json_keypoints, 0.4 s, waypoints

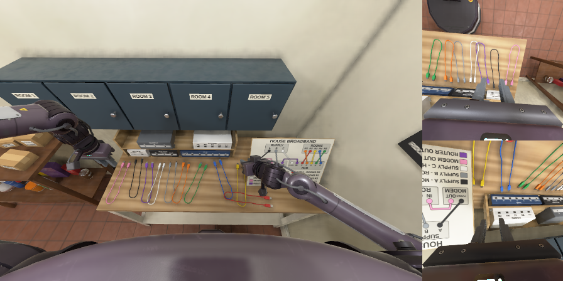R 461 -165 242, 67 20 -72, -22 97 6, 28. L 425 440 285, 0 0 -100, 2 100 0, 28. Base. Head 0 52. Camera 130 1 828, 61 0 -79, 0 -100 0
{"right": {"points": [380.2, -188.2, 327.6, 465.8, -187.9, 240.2, 455.3, -141.3, 243.2]}, "left": {"points": [424.9, 440.8, 404.9, 425.6, 464.2, 284.8, 424.7, 416.3, 285.0]}, "base": [0.0, 0.0, 0.000], "head": [-0.001, 0.907]}

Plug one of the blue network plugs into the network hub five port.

{"right": {"points": [380.2, -188.1, 327.3, 465.7, -187.7, 239.8, 455.1, -141.1, 242.7]}, "left": {"points": [424.9, 440.3, 347.9, 425.6, 463.7, 227.8, 424.7, 415.9, 228.1]}}
